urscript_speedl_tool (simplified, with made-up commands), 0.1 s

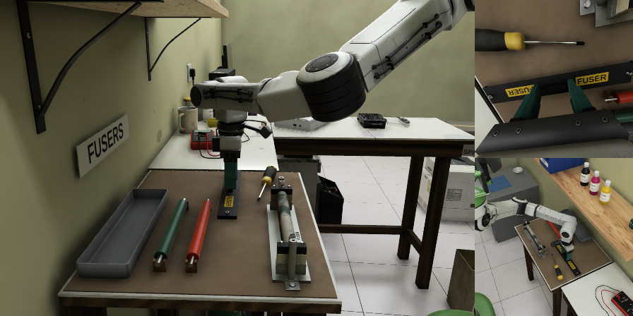R -15 363 949, 0 100 0, -4 0 -100, 54. Base. Camera 398, 0 31 95, 100 0 0

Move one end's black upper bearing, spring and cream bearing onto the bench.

speedl(in_tool([0.017, 0.014, -0.132, 0.01, 0.00, 0.33]), a=5)
rq_move(90)
set_base([0.000, 0.000, 0.00])
